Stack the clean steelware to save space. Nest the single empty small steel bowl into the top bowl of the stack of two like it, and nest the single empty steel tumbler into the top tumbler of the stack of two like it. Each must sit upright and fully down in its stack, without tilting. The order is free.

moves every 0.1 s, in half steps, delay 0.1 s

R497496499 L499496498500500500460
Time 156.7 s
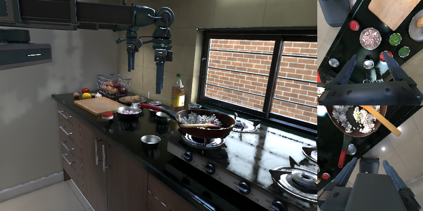C516 R503547451500600500491500400080e479484445 L463547581500600499510501600080e442484567

R494496494 L502496492499494498460
R491496489 L505496482495486496460
R485496481500502500500 L510496469491474494500
R480496477500504500500 L517494457487464492471
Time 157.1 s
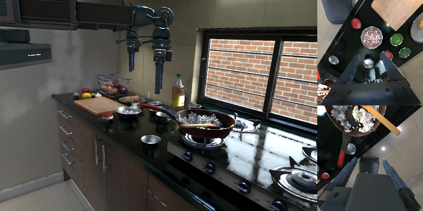C516 R502547449499600500491500400080e477484444 L465547577503600496499504600050e442484566

R477496472500504500500 L522492447482454491500
R474496469500504500500 L527490436477444491500
R471496467500504500500 L531488431474438493500
R472496468500504500500 L531484431471438496500
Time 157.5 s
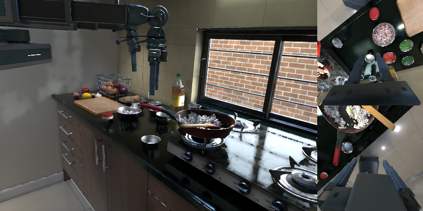C516 R497547443499600500487500401080e472484439 L471546565512598484462520590036e442484562

R472496468500506500500 L530482429468440500500
R470496470 L530480429467440501500
R470498470500504500500 L531476428465440505500
R470496470500504500500 L531474431464444507500
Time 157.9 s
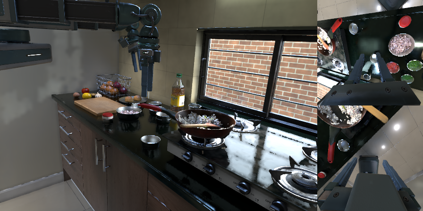C516 R491547437499600500484500401080e467484433 L478542550522592468427537558036e442484558

R468498471500506500500 L531472431462444508500
R468498471 L529470432462446511500
R468496473500504500500 L528466431460448515500
R468498473500504500500 L528464431456450517500
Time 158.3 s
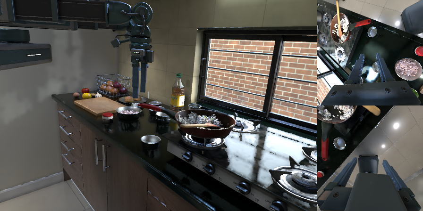C516 R485547431499600500481500402080e460484428 L485537535529583453409540514036e444484553

R468498471500506500500 L529462432456452520500
R468498471 L528460433457454522500
R466498475499504498500 L528458431455456526500
R466498475499506498500 L528456431454458528500
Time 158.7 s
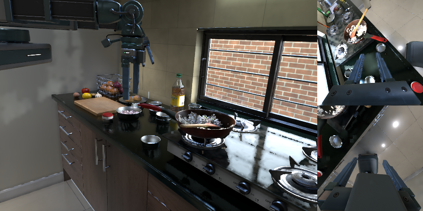C516 R478547425500600500478500403080e454484423 L491529521535571439407521471036e447484549

R469498475 L525458437458464528500
R472498480500504500500 L520462448463472525500
R478498486 L513470462472480519500
R482498488500502500500 L508478473480486513500
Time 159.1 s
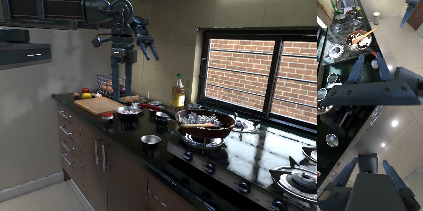C516 R473547421500600500474500403080e448484420 L496522510537560429414493450036e450484545

R487498492 L505484482487492509500
hold
hold
hold
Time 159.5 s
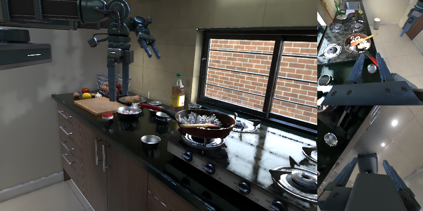C516 R472547420500600500474500403080e447484419 L497520508537558427416486447036e451484544

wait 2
L494496499
hold
L494496499
hold
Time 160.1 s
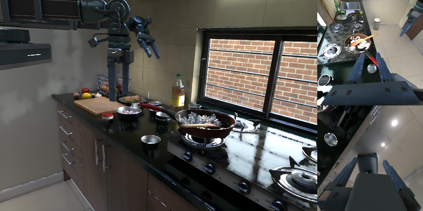C516 R472547420500600500474500403080e447484419 L497520508537557427416486447036e451484544

hold
L497498499
R497500499 L497500499
R497508499e502510499 L497506499e499510498
R497516499e502518499 L497514499e497518499
R497524499e502526499 L497524499e497526499
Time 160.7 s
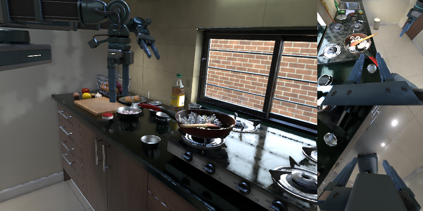C516 R472549420500600500474500403080e447486419 L497522508537557427416486447036e451486544

R497530499e502534499 L497530499e499534498
R497538499e502540499 L497538499e499540498
R499544498e502542499 L497544499e499542498
R499550498e502546499 L497550499e499546496
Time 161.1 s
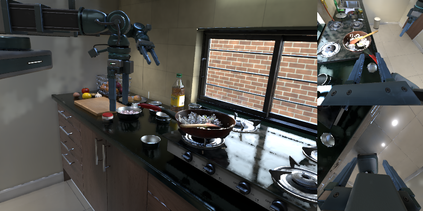C516 R472557420500600500474500403080e447494419 L497531508537558427416487447036e451494544

R497554499e502544499 L496552498e501544494
R497554499e500544500 L496550498e499544496
R497554499e502544499 L497548499e501544497
R497556499e502544499 L498550501e501544497
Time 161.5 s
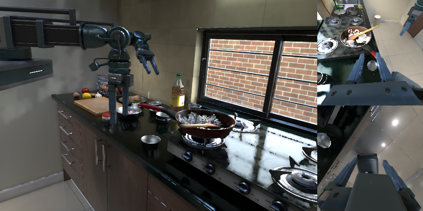C516 R472567420500600500474500403080e447504419 L497541507536559428416487447036e451504544

R497556499e502544499 L497548499e499544498
R497554499e502544499 L497546499e499544498
R497554499e502544499 L497546499e499544498
R497554499e502544499 L497548499e499544498
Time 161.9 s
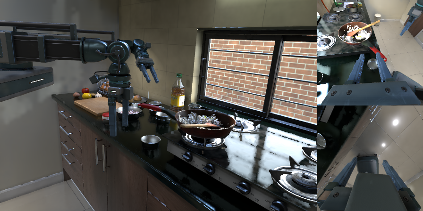C516 R472577420500600500474500403080e447514419 L497551508536559428416487447036e451514544

R497554499e502544499 L497548499e499544498
R497554499e502544499 L497548499e499544498
R497556499e502544499 L497548499e499544498
R499556498e502544499 L497548499e499544498
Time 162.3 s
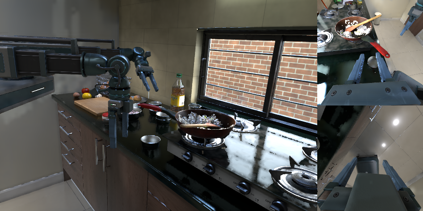C516 R472587420500600500474500403080e447524419 L497561508536559428416487447036e451524544

R499556498e502544499 L499548498e499544498
R497558499e502546499 L499548498e499546498
R497556499e500544500 L497548499e499544498
R497556499e502544499 L497548499e497544499
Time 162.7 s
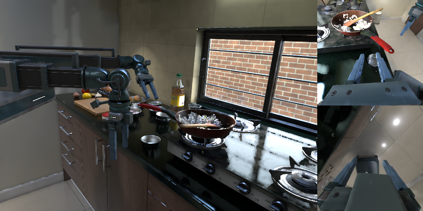C516 R472597420500600500474500403080e447534419 L497571508536559428416487447036e451534544

R497556499e502544499 L497548499e497544499
R497554499e502544499 L497546499e497544499
R497556499e502544499 L497546499e497544499
R499556498e502544499 L497548499e499544498
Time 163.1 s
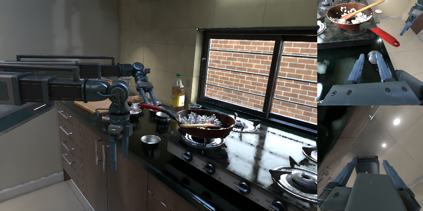C516 R471607420500600500474500403080e447544419 L497581508536559428416487447036e451544544

R499556498e502544499 L497548499e499544498
R497554499e502544499 L497546499e497544499
R498556501e500544500 L497548499e499544498
R498554501e502544499 L497546499e499544498
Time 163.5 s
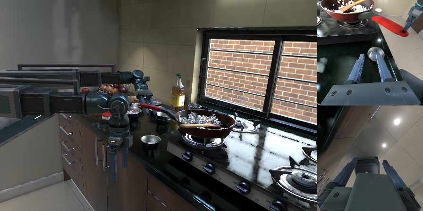C516 R472617420500600500474500403080e447554419 L497591508536559428416487447036e451554544

R497554499e502544499 L499546498e499544498
R497552499e502544499 L497544499e497544499
R499544498e502544499 L497538499e497544502
R499536498e502538499 L497530499e497538502
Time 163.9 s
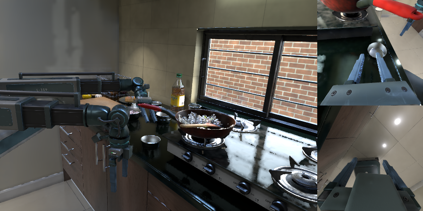C516 R472627420500600500474500403080e447564419 L497601508537558427416487447036e451564544

R497524499e502526499 L499520498e498526501
R497512499e500514500 L497510499e497514499
L497504499
hold
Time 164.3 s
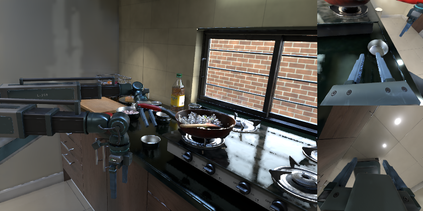C516 R472631420500600500474500403080e447568419 L497604507537557427416486447036e451568544

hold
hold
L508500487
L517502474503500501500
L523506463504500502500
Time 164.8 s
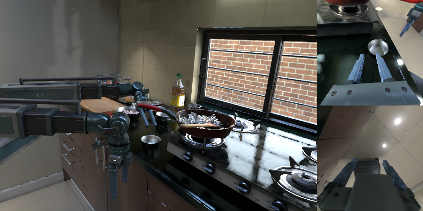C516 R471631420500600500474500403080e447568419 L498605506537558427416487447036e453568542

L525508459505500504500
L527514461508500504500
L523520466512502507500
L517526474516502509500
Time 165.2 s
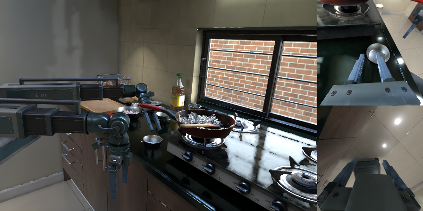C516 R472631420500600500474500403080e447568419 L504608498534563430416487447036e459568533

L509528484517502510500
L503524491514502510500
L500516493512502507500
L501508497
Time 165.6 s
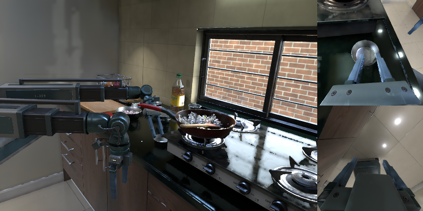C516 R471631420500600500474500403080e447568419 L506614494528572437417486447036e464568528

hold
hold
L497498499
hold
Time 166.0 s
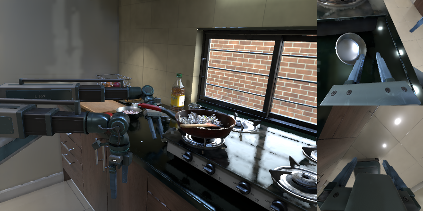C516 R471631420500600500474500403080e447568419 L506614494528574438416487447036e464568528

hold
L503494501497500499500
L507488500495500496500
L511486502492500496500
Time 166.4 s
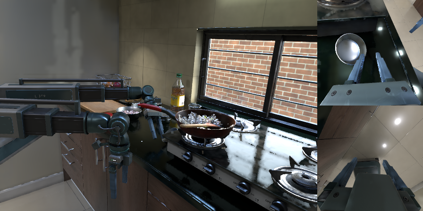C516 R471631420500600500474500403080e447568419 L507614494529572437416487447036e465568528

L511484502492498496500
L511484502492498496500
L508484502494498494500
L508482502492500496500
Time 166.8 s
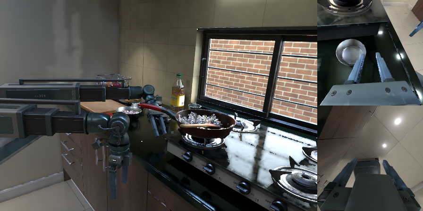C516 R471631420500600500474500403080e447568419 L510611495532568434416487447036e466568531

L506480501491500494500
L504476499490498492500
L500476500490498492500
L500482500492498496500
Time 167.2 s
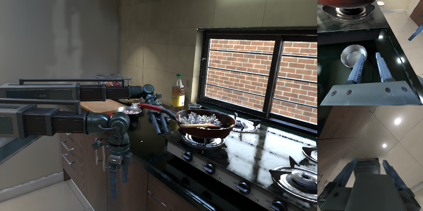C516 R471631420500600500474500403080e447568419 L511607495535561429416487447036e465568533

hold
hold
L497496499
L497496499501502497500
L503500501506506491500
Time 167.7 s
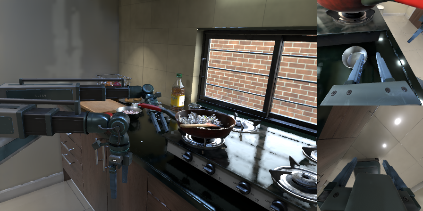C516 R471631420500600500474500403080e447568419 L511606495536560429416487447036e465568533

L509502499510512483500
L512504499516516477500
L512508499519516478500
L512520497523514484500
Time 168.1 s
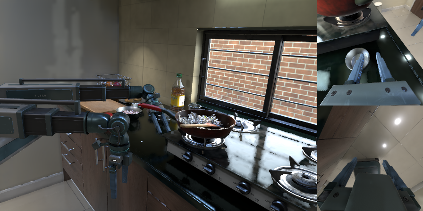C516 R471631420500600500474500403080e447568419 L514608495537563431411505455036e466568532

L510530493526510492500
L506530494524504500500
L502524496519498504500
L501514497511498502500
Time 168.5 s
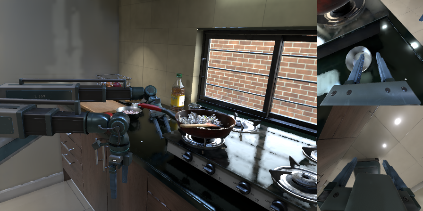C516 R471631420500600500474500403080e447568419 L515614494536573442409513461036e468568526

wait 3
L497498499500500500464
hold
hold
L499496498
hold
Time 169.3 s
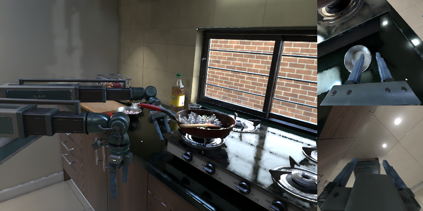C516 R471631420500600500474500403080e447568419 L515615494536574443409514461034e469568525

hold
hold
hold
hold
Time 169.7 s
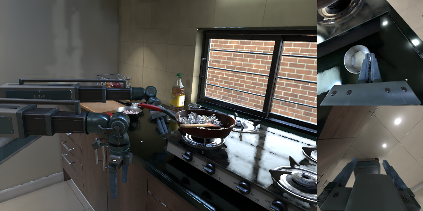C516 R471631420500600500474500403080e447568419 L515615494536574443409514461003e469568525

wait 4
L499498498
hold
hold
R500494500 L500492500
R498482501e502484499 L500480500e501484502
R497464499e500468500 L499462498e501468502
